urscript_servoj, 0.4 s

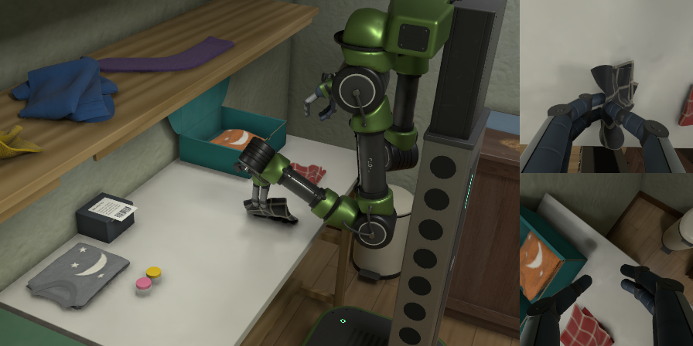R joints 46 -9 135 54 -97 107, 411 -385 128, 40 -7 -91, -69 -68 -25, 40, tips 0 -29 145, 12 28 147, -12 28 147. L joints 10 -17 137 54 -106 112, 349 153 81, 8 -18 -98, 17 -97 19, 0, tips 0 7 142, 12 -9 146, -12 -8 145. Torso joints 557. Base. Camera -304 1533 1040, 38 -78 -49, -89 -45 3
servoj([0.7965, -0.1594, 2.3648, 0.9470, -1.6938, 1.8652]) # right
rq_move(175) # right
set_thumb([0.000, -0.029, 0.145]) # right
set_index([0.012, 0.028, 0.147]) # right
set_middle([-0.012, 0.028, 0.147]) # right
servoj([0.1696, -0.3007, 2.3917, 0.9417, -1.8510, 1.9522]) # left
rq_move(255) # left
set_thumb([0.000, 0.007, 0.142]) # left
set_index([0.012, -0.009, 0.146]) # left
set_middle([-0.012, -0.008, 0.145]) # left
set_torso([0.557])
set_base([0.000, 0.000, 0.0000])

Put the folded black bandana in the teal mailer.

rq_move(174) # right
set_thumb([0.000, -0.028, 0.145]) # right
set_middle([-0.012, 0.027, 0.147]) # right
servoj([0.2095, -0.2230, 2.4224, 1.1257, -1.8974, 2.0563]) # left
set_thumb([0.000, -0.007, 0.135]) # left
set_index([0.012, 0.006, 0.139]) # left
set_middle([-0.012, 0.007, 0.138]) # left
set_base([0.000, 0.000, 0.0001])
